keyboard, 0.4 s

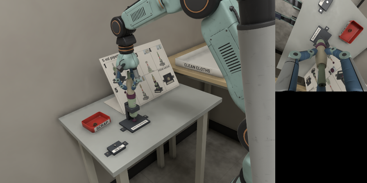R -71 397 828, -2 100 0, -71 -2 71, 23, tips 0 -19 145, 17 9 146, -17 10 145. Base. Camera 1351, -4 46 89, 100 10 0

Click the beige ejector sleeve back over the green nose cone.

> a1 r1 x15 thumb 0 -1 1 middle 0 -1 0
